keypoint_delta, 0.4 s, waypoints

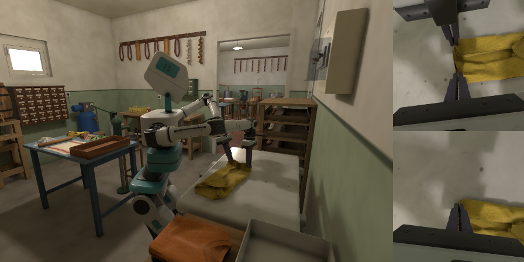R 317 494 1105, 1 100 -5, -60 -4 -80, 5. L 220 489 1179, 30 91 -27, -60 -4 -80, 4. Base. Camera 1388, 0 24 97, 100 1 0

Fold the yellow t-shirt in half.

R475456467514498518509502511 L475457467510501511515496518 B500500500
